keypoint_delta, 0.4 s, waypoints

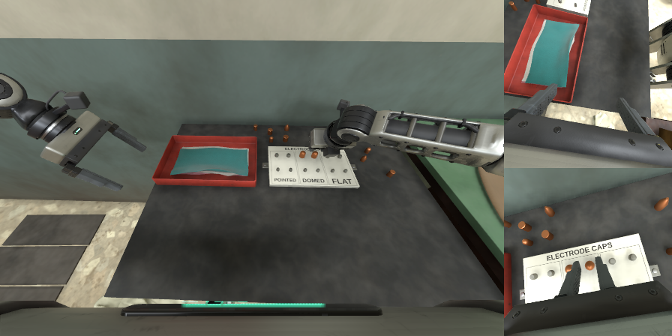R 220 400 396, 1 86 51, 100 0 -2, 28. L -296 313 253, 57 82 -3, -6 0 -100, 109. Base. Head 0 52. Camera 459, 0 79 61, 100 0 0

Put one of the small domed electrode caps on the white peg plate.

R464476525496499499496499502 L500500500 E500499
